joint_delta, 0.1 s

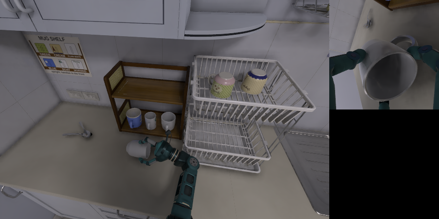R joints 19 16 73 109 -82 88, 556 91 77, 41 84 -37, -20 -31 -93, 78, tips 0 -40 151, 42 24 152, -46 26 152. Torso joints 672. Base. Head -1 41. Camera 115 -2 725, 75 -2 -66, -2 -100 0

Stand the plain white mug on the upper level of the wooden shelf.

R499495512500491471485t500528489i464480487m540476485 B500500500
